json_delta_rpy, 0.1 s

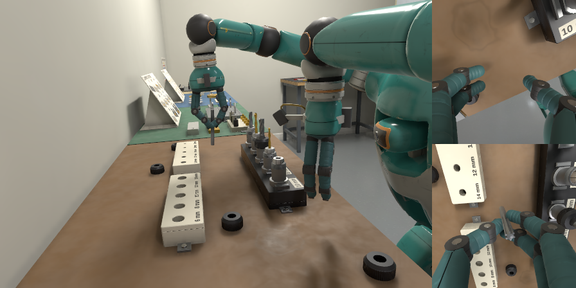R 556 -168 1013, -3 -4 -100, -100 2 3, 0, tips 0 -7 145, 12 11 147, -12 1 143. L 387 145 954, 0 0 -100, -55 -84 0, 50, tips 0 34 145, 12 -33 146, -12 -33 147. Base. Camera 596 615 1175, -6 -96 -27, -99 8 -7

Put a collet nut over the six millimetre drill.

{"right": {"position": {"x": -12.1, "y": 18.4, "z": 3.0}, "rotation": {"roll": -0.2, "pitch": 0.3, "yaw": 0.0}}, "left": {"position": {"x": -5.7, "y": 17.7, "z": -4.7}, "rotation": {"roll": -0.1, "pitch": -0.1, "yaw": 4.0}}}
